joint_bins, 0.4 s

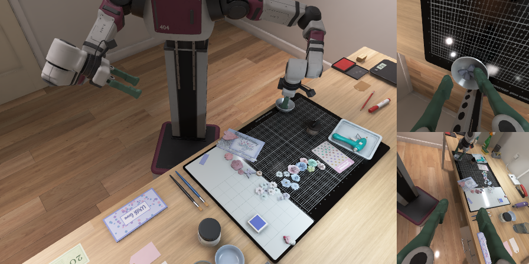R joints 51 24 76 -94 114 -70, 451 -82 288, -20 76 -62, 93 34 11, 60. L joints -23 77 104 -109 91 82, 178 454 51, -33 9 -94, 91 -25 -34, 45. Torso joints 706. Camera 1121 181 822, -68 -7 -73, -10 100 0

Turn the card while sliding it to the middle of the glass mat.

128 128 128 128 128 128 153 159 125 140 134 153 107 216 128
